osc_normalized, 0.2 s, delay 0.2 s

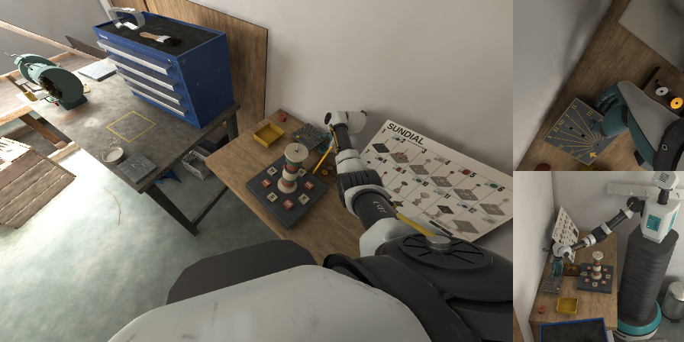R 583 -488 38, 75 29 -60, -52 -31 -80, 28, tips 15 25 125, 21 68 125, 4 69 125, -12 69 122, -28 71 109. Base. Camera 63 -23 679, 55 -14 -82, -25 -97 0

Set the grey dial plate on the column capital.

[0.022, 0.012, 0.005, 0.018, -0.048, 0.005, 0.41, 0.000, 0.000, 0.000, 0.000, 0.000, 0.000, 0.000, 0.000, 0.000, 0.000, 0.000, 0.000, 0.000, 0.000, 0.000, 0.000, 0.000, 0.000]
